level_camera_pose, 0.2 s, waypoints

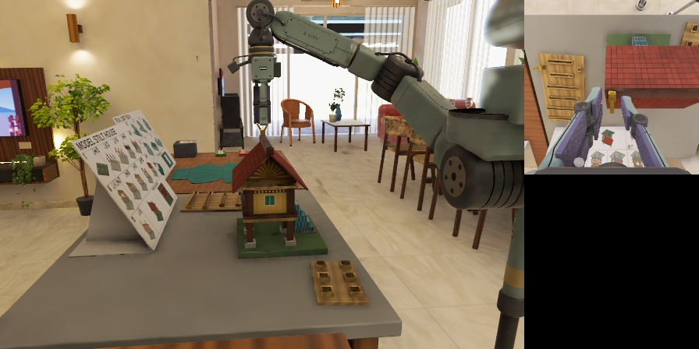R 0 91 978, 0 100 0, 7 0 -100, 26. Base. Camera 384, 0 24 97, 100 2 0
R500523495500600500507500400026 B500500500

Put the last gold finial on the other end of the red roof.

R500520497501600500513500401026
